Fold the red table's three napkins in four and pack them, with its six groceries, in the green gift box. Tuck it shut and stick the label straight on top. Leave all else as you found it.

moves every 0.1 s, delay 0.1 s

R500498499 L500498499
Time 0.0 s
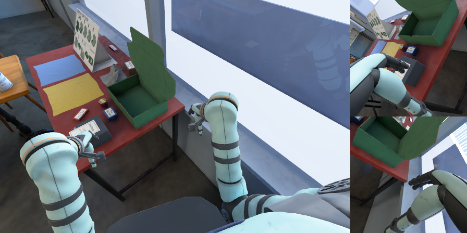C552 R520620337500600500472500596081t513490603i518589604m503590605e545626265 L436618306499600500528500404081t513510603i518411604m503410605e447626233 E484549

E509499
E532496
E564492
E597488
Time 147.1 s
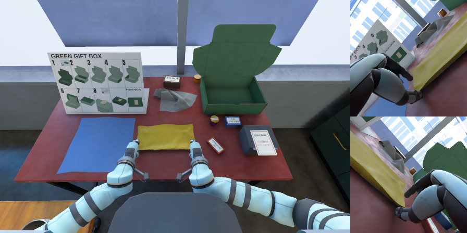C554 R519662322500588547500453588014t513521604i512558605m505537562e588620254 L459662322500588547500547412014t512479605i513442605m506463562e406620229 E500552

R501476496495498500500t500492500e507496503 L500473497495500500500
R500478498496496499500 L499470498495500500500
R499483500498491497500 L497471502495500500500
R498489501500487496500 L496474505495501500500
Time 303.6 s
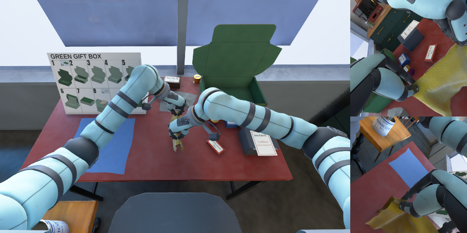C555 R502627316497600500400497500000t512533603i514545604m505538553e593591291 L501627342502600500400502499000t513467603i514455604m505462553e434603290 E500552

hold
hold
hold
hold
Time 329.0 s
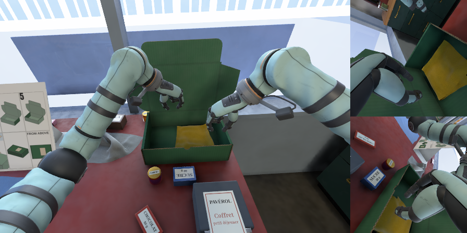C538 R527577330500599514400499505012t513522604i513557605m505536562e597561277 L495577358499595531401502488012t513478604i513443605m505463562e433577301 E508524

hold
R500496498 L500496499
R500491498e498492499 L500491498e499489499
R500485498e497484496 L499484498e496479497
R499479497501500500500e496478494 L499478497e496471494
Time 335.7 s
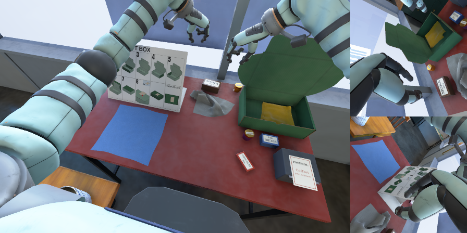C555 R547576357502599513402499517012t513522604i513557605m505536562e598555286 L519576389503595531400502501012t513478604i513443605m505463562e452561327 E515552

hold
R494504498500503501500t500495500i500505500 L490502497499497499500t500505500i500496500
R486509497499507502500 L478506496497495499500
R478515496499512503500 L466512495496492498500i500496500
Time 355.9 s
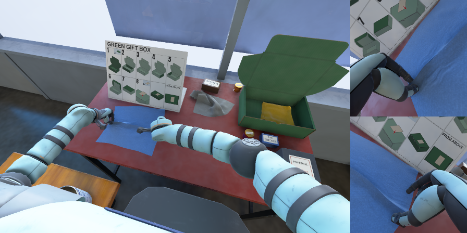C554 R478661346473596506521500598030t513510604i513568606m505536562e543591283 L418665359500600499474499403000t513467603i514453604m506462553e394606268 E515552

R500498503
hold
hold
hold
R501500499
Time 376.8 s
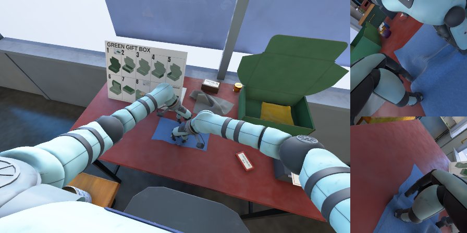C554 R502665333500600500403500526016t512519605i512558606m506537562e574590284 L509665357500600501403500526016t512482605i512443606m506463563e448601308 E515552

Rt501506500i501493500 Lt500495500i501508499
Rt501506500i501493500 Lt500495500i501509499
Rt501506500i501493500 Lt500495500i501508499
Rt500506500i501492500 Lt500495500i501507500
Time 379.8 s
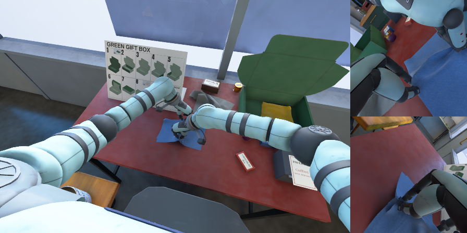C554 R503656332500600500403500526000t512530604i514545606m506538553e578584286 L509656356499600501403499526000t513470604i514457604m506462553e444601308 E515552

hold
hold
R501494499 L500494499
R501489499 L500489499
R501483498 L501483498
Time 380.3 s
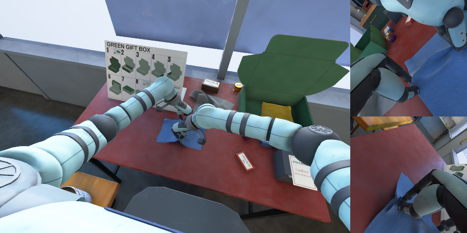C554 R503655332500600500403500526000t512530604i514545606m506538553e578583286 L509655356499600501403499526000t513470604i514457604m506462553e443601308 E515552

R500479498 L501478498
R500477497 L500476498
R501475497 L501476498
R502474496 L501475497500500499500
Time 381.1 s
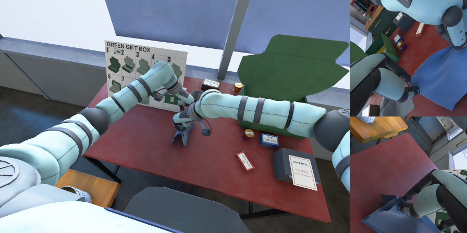C554 R504636330500600500403500526000t512530604i514545606m506538553e586571289 L510636355500600501403499526000t513470604i514457604m506462553e437596312 E515552

R504471491 L504470492
R504470491 L504471492
R504470492e509479500 L504471492
R504471493e508479500 L503471492
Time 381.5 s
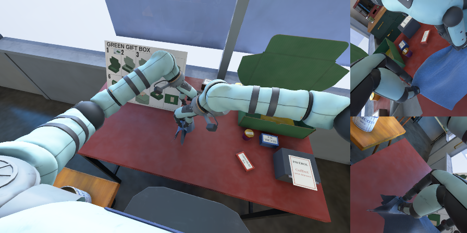C554 R505625328500600500404500526000t512530604i514545606m506538553e591562289 L511625352500600501403499525000t513470604i514457604m506462553e435592314 E515552

R503472492e507481499 L503471492
R502472492e507483498 L503471492
R502472493e506483498 L502472492
R502477493e505486498 L502478493
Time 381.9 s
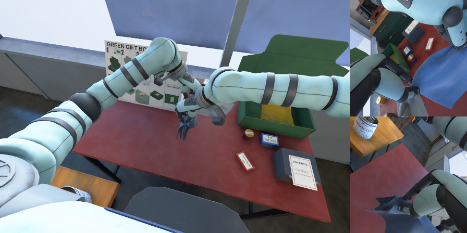C554 R507611324500600500404500526000t512530604i514545606m506538553e594553289 L513611349500600501403499525000t513470604i514457604m506462553e434586317 E515552

R502483495e503490499 L502484495
R501491497e502496499 L501491497
hold
hold
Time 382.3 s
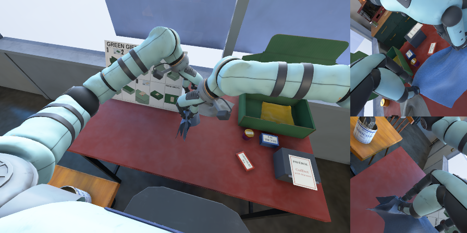C554 R507604323500600500403500526000t512530604i514545606m506538553e596548288 L514604347500600501403499525000t513470604i514457604m506462553e433583319 E515552

hold
hold
L500498499
hold
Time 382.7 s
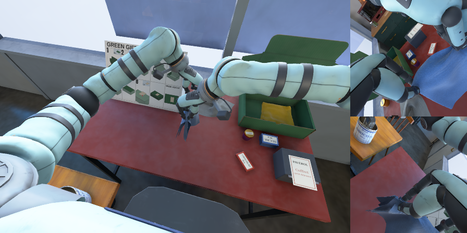C554 R508604323500600500403500526000t512530604i514545606m506538553e596548288 L514605347500600501403500525000t513470604i514457604m506462553e433583319 E515552

hold
hold
hold
hold
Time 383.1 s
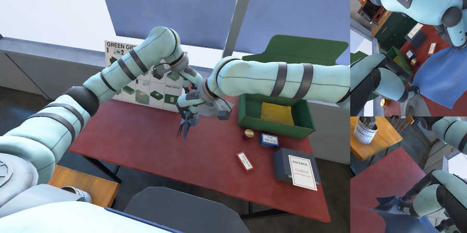C554 R508604323500600500403500526000t512530604i514545606m506538553e596548288 L514605347500600501403500525000t513470604i514457604m506462553e433583319 E515552

hold
B500499500
B501492497
B503481493
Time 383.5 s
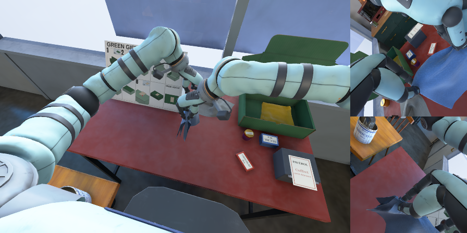C554 R508604323500600500403500526000t512530604i514545606m506538553e596548288 L514605347500600501403500525000t513470604i514457604m506462553e434583319 E515552

B505468488
B507457484
B508448480
L504498498500500501500 B509442478
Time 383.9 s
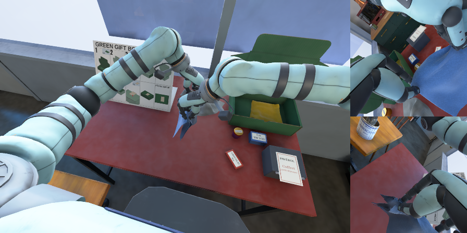C555 R509604323501600500403501526000t512530604i514545606m506538553e603548286 L516605347500600501403500526000t513470604i514457604m506462553e441583319 E515552

R499498498 B509439477
B509439477
B508441477
B508446479
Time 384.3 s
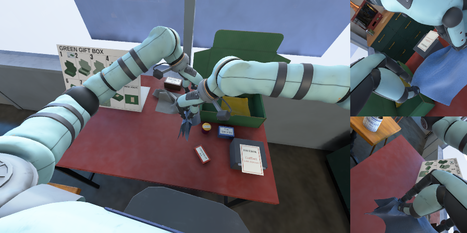C555 R507604323500600500403500526000t512530604i514545606m506538553e598548287 L513605347499600500403499525000t513470604i514457604m506462553e437583319 E515552

B507455483
B505465487
B503476491
B502489496
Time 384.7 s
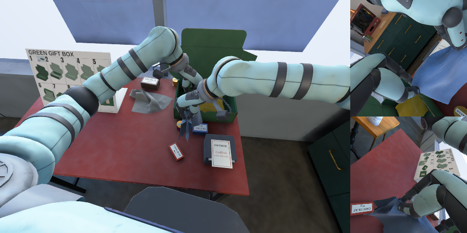C554 R506604323499600500403499526000t512530604i514545606m506538553e593548288 L513604347499600500403499525000t513470604i514457604m506462553e431583319 E515552

hold
L495499500
hold
hold
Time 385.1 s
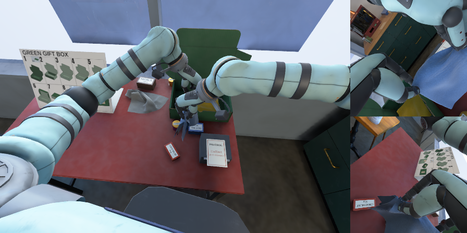C554 R507604323500600500403500526000t512530604i514544606m506538553e595548288 L513604347500600500403499525000t513470604i514457604m506462553e433583319 E515552

hold
hold
hold
hold
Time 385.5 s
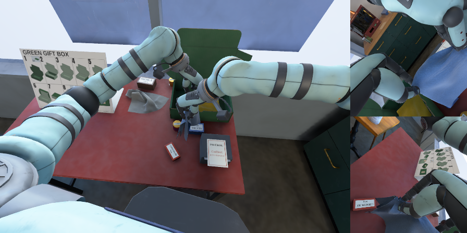C554 R507604323500600500403500526000t512530604i514544606m506538553e595548288 L514605347499600500403499526000t513470604i514457604m506462553e433583319 E515552

hold
hold
E498493
E493470
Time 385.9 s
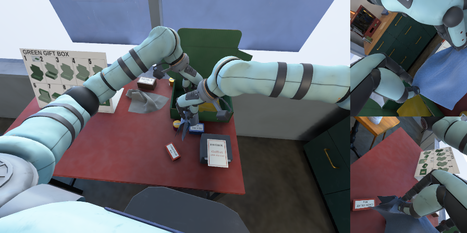C554 R507604323500600500403500526000t512530604i514544606m506538553e596548288 L514604347499600500403499525000t513470604i514457604m506462553e434583319 E515552

E485440
E479415
E476407
E480420
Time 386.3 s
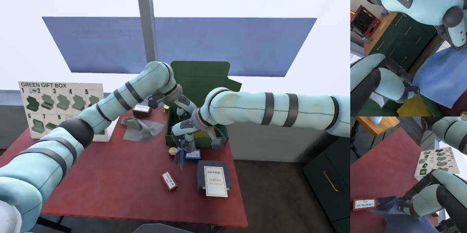C543 R503608321500600500402500521000t512530604i514544606m506538553e592552291 L508609345499600500402499521000t513470604i514457604m506462553e429587314 E512540

E487449
hold
hold
hold
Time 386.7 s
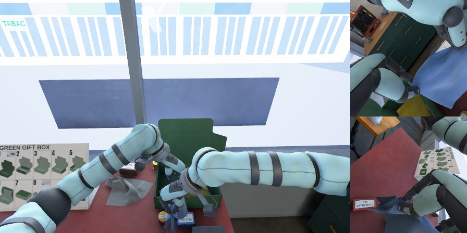C527 R496614319500600500401500514000t512530604i514544606m506538553e588559295 L500615344499600500401499514000t513470604i514457604m506462553e423593307 E508525

hold
hold
hold
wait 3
R500498499e500503501 L500498499e501502503
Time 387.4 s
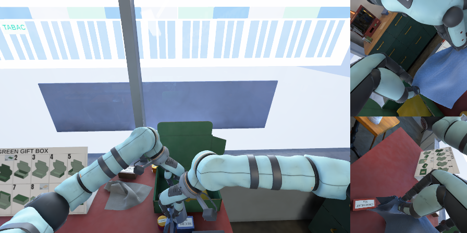C526 R496615319500600500401500514000t512530604i514544606m506538553e588559295 L499615344499600500401499513000t513470604i514457604m506462553e423593307 E508524

Re501504502 L500497499e500504505
Re501504502 Le500505506
Re501504502 Le500504506
R500497498e501505502 Le500505506
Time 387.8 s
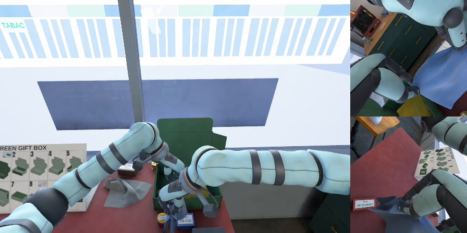C527 R496611318500600500401500514000t512530604i514544606m506538553e588556295 L499611343499600500401499513000t513470604i514457604m506462553e422591307 E508524

Re502506503 Le499507507
Re502507503 Le499507508
Re502508503 L501497498e500507509
R500497499e502508503 Le500507509
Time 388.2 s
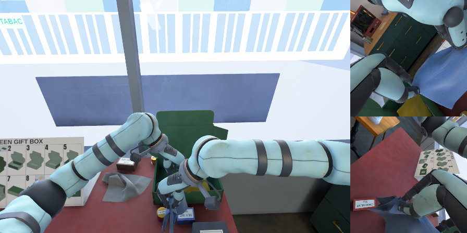C528 R495604315500600500401500514000t512530604i514544606m506538553e588552293 L499604340499600500401499513000t513470604i514457604m506462553e421587307 E508524

Re501508504 Le499508509
Re502508504 Le499508510
Re502509504 Le499508510
Re501510504 Le500508510
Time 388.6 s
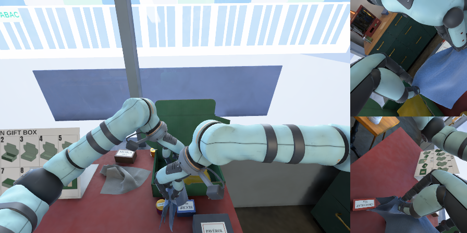C530 R495593311500600500401500514000t512530604i514544606m506538553e588544290 L498593336499600500401499513000t513470604i514457604m506462553e420579306 E508524

Re501510504 Le500508510
Re501510504 Le500508510
Re501510504 L500498498e500508510
Re501510504 Le500508510
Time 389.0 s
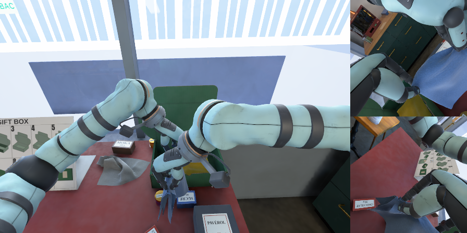C532 R494583305500600500401500514000t512530604i514544606m506538553e588537287 L497583330499600501401499513000t513470604i514457604m506462553e419572306 E508524

Re501511505 Le501508510
Re500511505 Le501507510
Re500511505 L500499499e501508510
Re500512505 Le502509510
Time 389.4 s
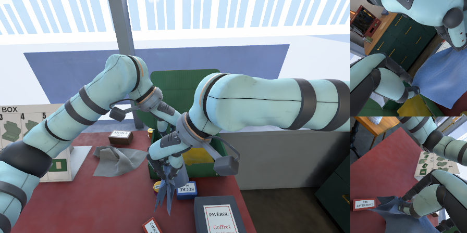C534 R493573300500600500401500514000t512530604i514544606m506538553e588532284 L496573325499600501401499513000t513470604i514457604m506462553e418566305 E508524

R501499499e500512505 Le502508510
Re500511505 Le502507509
Re500509504 L500499498e502506507
R500499499e499507503 L500499498e502505505
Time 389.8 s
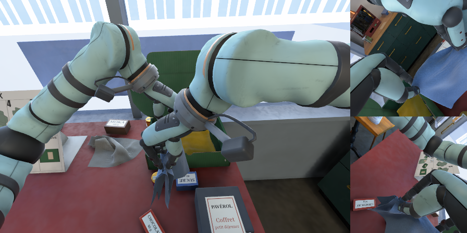C537 R492562294500600500401500514000t512530604i514544606m506538553e587525279 L496562319499600500401499513000t513470604i514457604m506462553e417558303 E508524

Re500507503 L500500498e502504504
Le502504503
R500500499
hold
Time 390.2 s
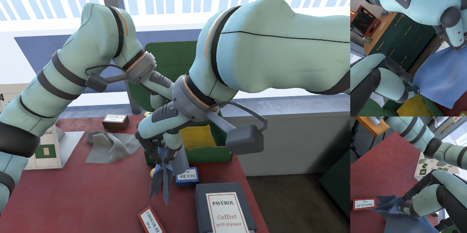C538 R492557291500600500401500514000t512530604i514544606m506538553e586522277 L495557316499600501401499513000t513470604i514457604m506462553e417554301 E508524

hold
hold
hold
hold
L501499501
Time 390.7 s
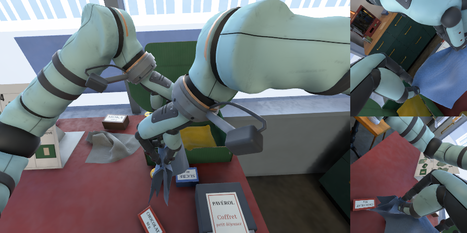C538 R492558291500600500401500514000t512530604i514544606m506538553e586522277 L495558316500600500401500513000t513470604i514457604m506462553e417555301 E508524

R500499505 L500499505501500500500
R500499511501499500500 L499499511502499500500
R499500519502498500500 L497500519504498500500
R499500525503498500500 L496500524505498500500
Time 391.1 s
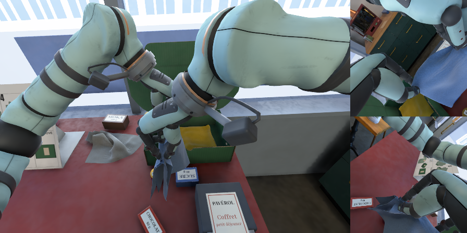C538 R492557295500600501401500513000t512530604i514544606m506538553e586523278 L495558320500600503401499512000t513470604i514457604m506462553e417555302 E508524

R498500526503498500500 L496500526506498500500
R498499526503497500500 L496499526506498500500
R498499526504497500500 L496499526506498500500
R498499526504498500500 L496499526506498500500
